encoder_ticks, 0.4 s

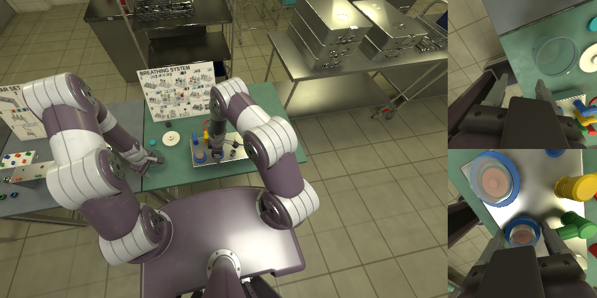R joints -20 49 32 88 1 11 -58, 412 -61 69, 1 1 -100, 97 -23 1, 78. L joints 13 37 21 119 3 3 43, 354 259 143, 1 0 -100, 87 -50 1, 60. Torso joints 852. Base. Camera 6 -11 889, 46 -9 -88, -20 -98 0
1823,2606,2407,3050,2065,2168,1383,78,2201,2474,2286,3398,2084,2077,2543,60,852,0,0,2048

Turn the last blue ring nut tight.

1823,2602,2412,3051,2063,2162,1209,78,2201,2474,2286,3398,2084,2077,2542,60,852,0,0,2048
